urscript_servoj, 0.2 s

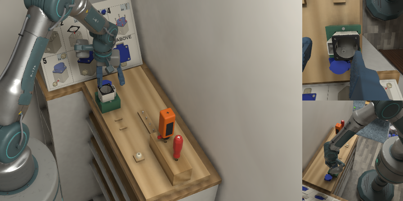R joints -25 37 108 3 37 -39, 494 228 144, -5 1 -100, -88 47 5, 65. Torso joints 331. Base. Camera -154 -936 1503, 41 54 -74, 82 -57 4
servoj([-0.4412, 0.6448, 1.8848, 0.0563, 0.6495, -0.6859])
rq_move(70)
set_torso([0.331])
set_base([0.000, 0.000, 0.0000])

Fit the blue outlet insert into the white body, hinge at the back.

servoj([-0.4454, 0.6695, 1.8304, 0.0568, 0.6705, -0.3630])
